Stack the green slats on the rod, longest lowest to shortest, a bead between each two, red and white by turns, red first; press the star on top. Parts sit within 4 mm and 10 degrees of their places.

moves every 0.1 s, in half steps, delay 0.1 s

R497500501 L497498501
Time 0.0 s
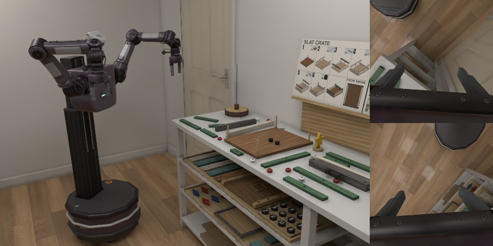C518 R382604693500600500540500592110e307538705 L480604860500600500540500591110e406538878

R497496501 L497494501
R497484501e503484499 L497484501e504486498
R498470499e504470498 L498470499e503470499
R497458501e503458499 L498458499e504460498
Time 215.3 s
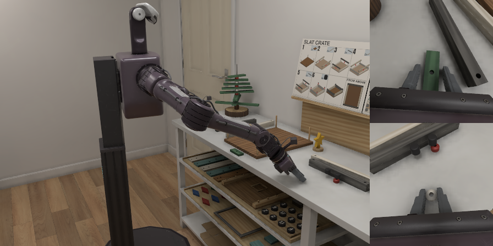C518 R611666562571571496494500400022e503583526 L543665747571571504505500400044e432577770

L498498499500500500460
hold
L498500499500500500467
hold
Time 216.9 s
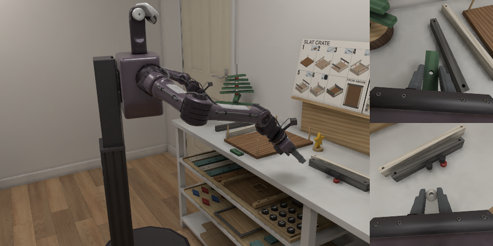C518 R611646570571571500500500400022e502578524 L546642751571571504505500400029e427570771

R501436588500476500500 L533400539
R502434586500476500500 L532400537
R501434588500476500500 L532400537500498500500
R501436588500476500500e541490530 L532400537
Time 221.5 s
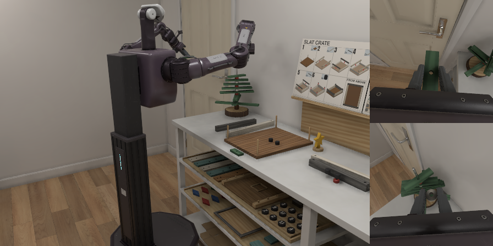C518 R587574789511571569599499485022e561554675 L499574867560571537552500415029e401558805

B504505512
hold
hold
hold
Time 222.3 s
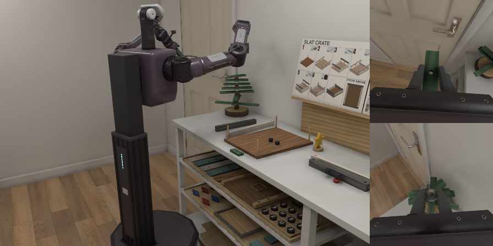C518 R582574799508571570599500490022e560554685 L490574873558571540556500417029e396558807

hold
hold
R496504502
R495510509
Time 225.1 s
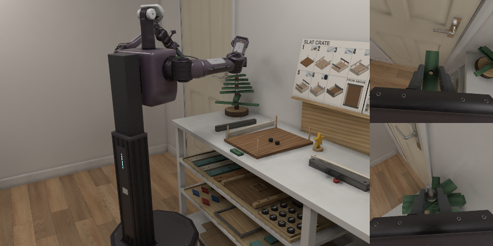C518 R581597811507571571600500490022e558564691 L490573873558571540556500417029e396558807

R499506497
hold
R498500495
hold
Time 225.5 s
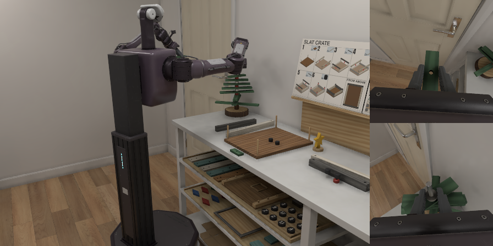C518 R581598811507571570600500491024e558565691 L490573873558571540556500417029e396558807

hold
hold
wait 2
R499490486
R496478470
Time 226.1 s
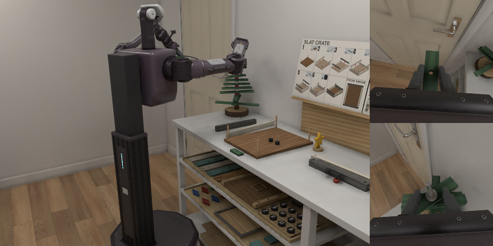C518 R581599811507571570600500490044e558565691 L490573873558571540556500417029e396558807

R495462449
R497454429500500500496
R503468414497504501500
R512492406493506501500
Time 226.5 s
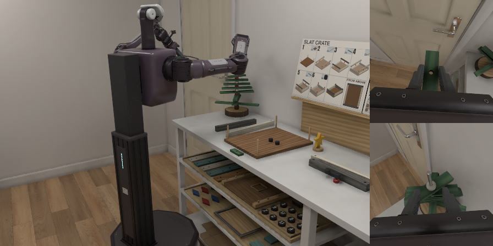C518 R580592801507571571600500490044e562564682 L490573873558571540556500417029e396558807

R522522404489508503500
R531544405486510504500
R534554404486512504500
R534554404487512502500
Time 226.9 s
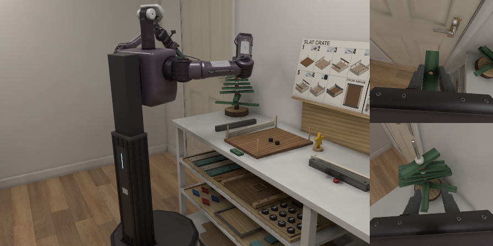C518 R585595781511575565599500484040e566567667 L490573873558571540556500417029e396558807

R532554403487512502500
R531552405486512504500
R531552405486512504500
R531552405486510504500
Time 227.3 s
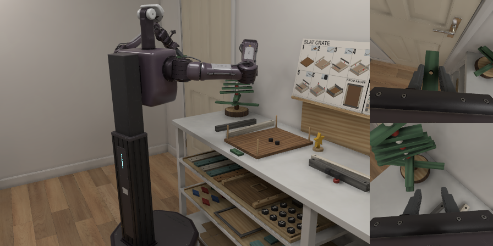C518 R592607760515581556597500474040e567571652 L490573872558571540556500417029e396558807

R531552405488510505500
R532552408488512505500
R533552406486512504500
R531552405488512505500
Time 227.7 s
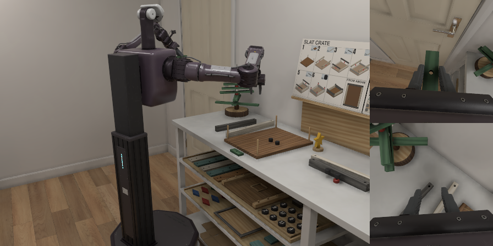C518 R599619740517587547594500466040e565573639 L490573872558571540556500417029e396558807

R530552407488512505500
R530550407488512505500
R528548410488512505500
R525544420490510506500
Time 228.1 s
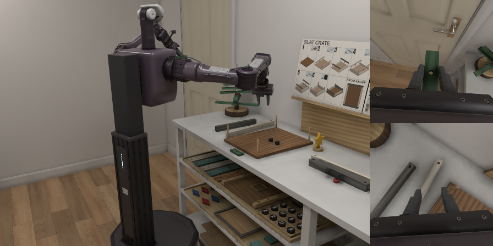C518 R607630720517591537591500458040e562573628 L490573872558571540556500417029e396558807

R517532441493508505500
R511518465
R503508483497502501500
hold
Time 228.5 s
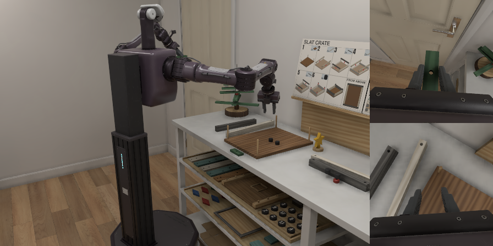C518 R611638706516594531588501453040e560573623 L490573872558571540556500417029e396558807

hold
hold
hold
R497498501
R499496502
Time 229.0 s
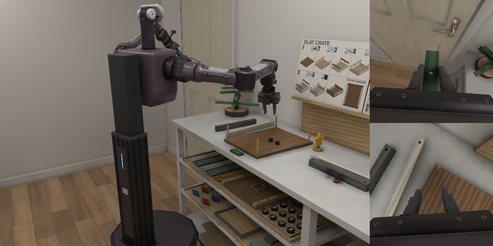C518 R611638706516594530588500452040e560573623 L490573872558571540556500417029e396558807

hold
R498498499
hold
hold
B499498496
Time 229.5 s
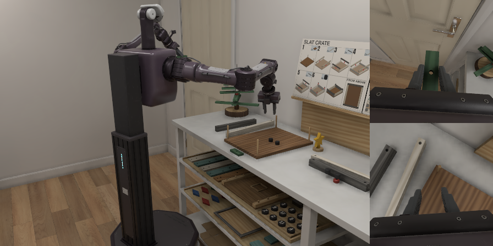C518 R611638706516594530588500452040e560573623 L490573872558571540556500417029e396558808

B497491485
B493481470
B489471455
B486464443
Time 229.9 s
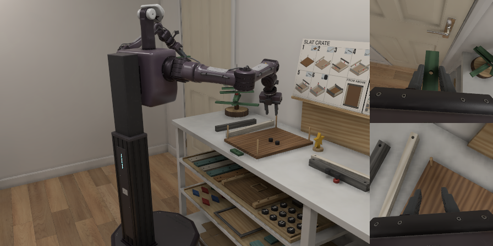C518 R613637696518594529586500448040e559573614 L499574868560571537553499415029e403558806

B484460435
B483458432
B484459433
B485462438
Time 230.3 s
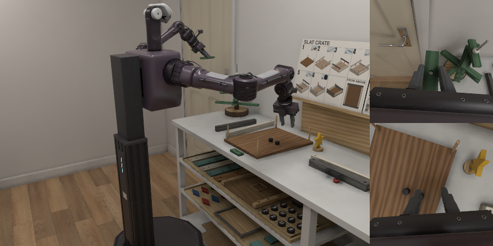C518 R620638644522594526574501433040e550573575 L541573833566571525535501406029e434558793

B487467446
B490475459
B494484474
B498493489
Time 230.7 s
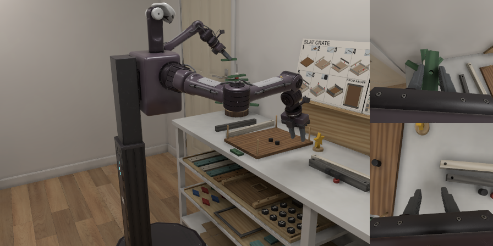C518 R617638600526594522562501422040e537573544 L570573800569571514520501402029e458558778

hold
hold
hold
hold
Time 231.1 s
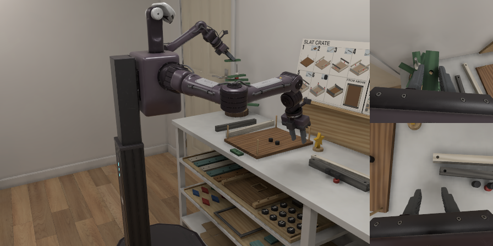C518 R616638597527594521561500421040e535573541 L573574798569571512518500402029e461558776

hold
hold
hold
hold
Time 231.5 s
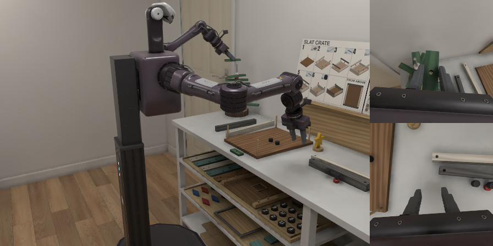C518 R616638595527594521560500420040e535573541 L573573796570571513518500402029e461558776

R497498501 L500506509
L503510515
L505512516
L506512515
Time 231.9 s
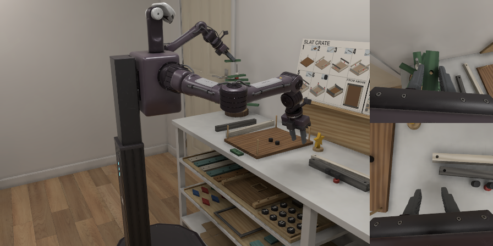C518 R616638596527594521561500420040e535573541 L574575799569571513518500402029e461558776

L501508510
hold
hold
hold
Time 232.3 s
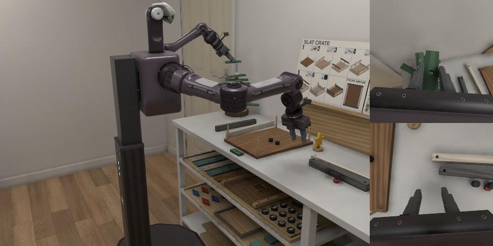C518 R616638596527594521561500420040e535573541 L575577801570571513518500402029e462559776

hold
L498498499
L499498497
hold
hold
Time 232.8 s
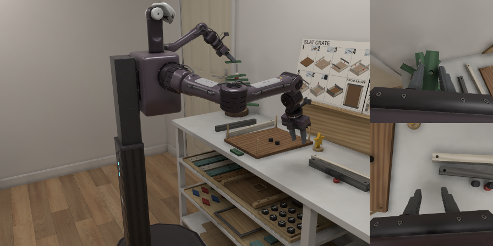C518 R616638595527594521561500420040e535573541 L575576801570571513518500402029e462559776

hold
L503500506
L512502516
L523506529
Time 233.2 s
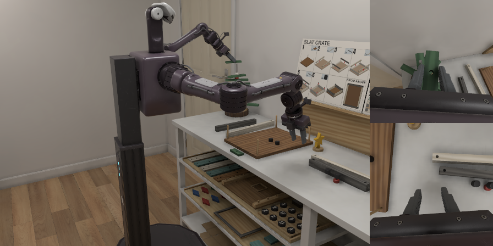C518 R616638595527594521561500420040e535573541 L576577802569571513518500402029e462558776

L529508537
L524506530
L514504520
L504504509
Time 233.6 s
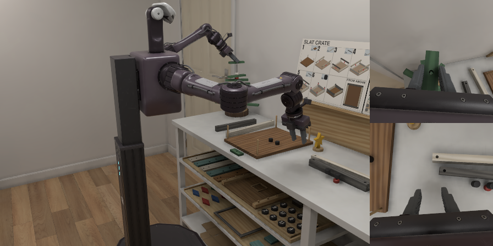C518 R616638596527594521561500420040e535573541 L582579809569571512517500402029e469557774

L499506502
L497512498
L497518498
L498524499
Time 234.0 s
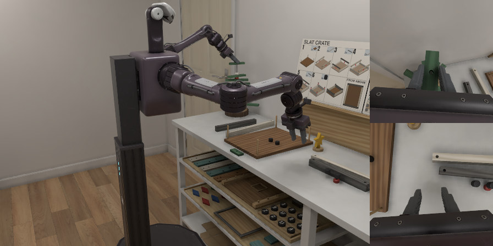C518 R616638595527594521561500420040e535573541 L582581809569571513518500402029e470557774

L497530501
L497534498
L497534498
L497530498
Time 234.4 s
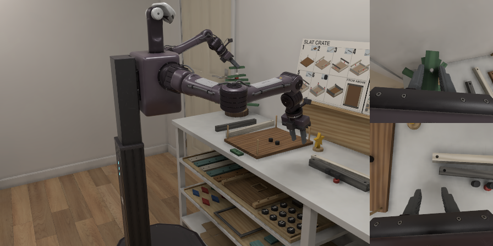C518 R616638596527594521561500420040e535573541 L582588809569571513518500402029e468561775

L497528498
L498518499
L498510499500500500515
L497504498
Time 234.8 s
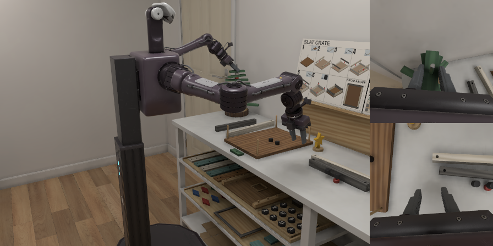C518 R616638596527594521561500420040e535573541 L582593810570571513518500402029e467563775

L497504498
hold
hold
hold
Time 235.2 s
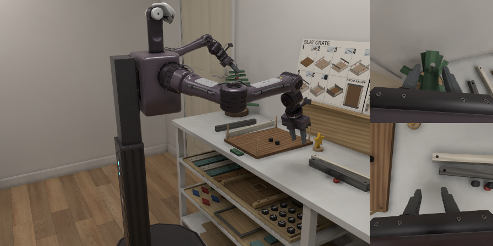C518 R616638595527594521561500420040e535573541 L582594810569571513518500402044e466564775

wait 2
R504502509500498500500 L486490497
R511504520500494500500 L473478494
R524508539500490500500 L454462492
R535514556500488500500 L437454485498500499495
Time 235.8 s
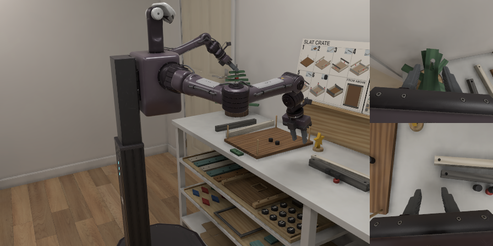C518 R618639599526594522563500422040e537574543 L579591809569571513518500402044e464563776

R543518570499486497500 L433466469498508499500
R548518578499484497500 L435490452500516500500
R545518574500484500500 L444522432500524500500
R540514564500486500500 L454546419499530502500
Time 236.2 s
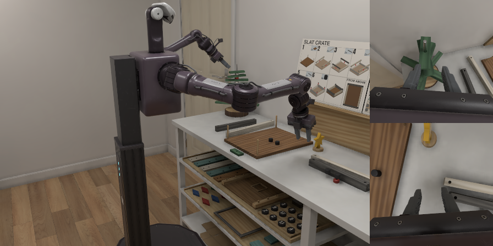C518 R628643615524594524572500430040e548577556 L565586801571570508510500401039e451563778

R528510544501490498500 L456556411499534502500
R516506525501494498500 L456556408498534499500
R505500507 L453554409498534499500
R499498502 L453554409500534500500
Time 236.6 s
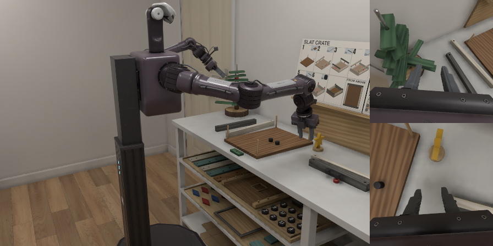C518 R634646623522594526576500435040e554578568 L556599782570571490486500401039e436565777

L455558410500534500500
L456558411498534499500
L455556413498534499500
L455556413500534500500
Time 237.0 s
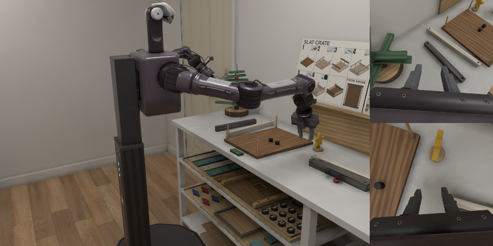C518 R634646624522594526576500435040e554578569 L546611763566570473462500408039e426564775

L454556412500534500500
L453554413500534500500
L452554415499532502500
L454554414499532502500
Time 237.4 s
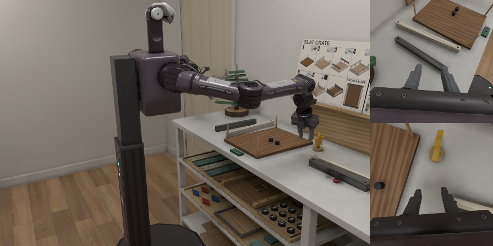C518 R634646624522594526576500435040e554578569 L536624744557571458440501420039e421563773

L456552420500532500500
R498498499 L458548428500528500500
L471532447498520499500
L482520467498512499500
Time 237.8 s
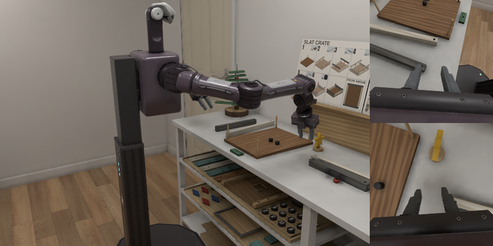C518 R634646623522594526576500435040e554578569 L527635727546571446424500435039e422564774

L490508485500506500500
L496502495
L498498499
hold
hold
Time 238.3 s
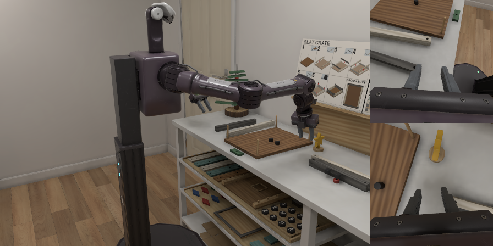C518 R634645624522594526576500435040e554578569 L526637724544571444421500438039e423565774

hold
hold
R498498496
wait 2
R498500499
hold
B500496497
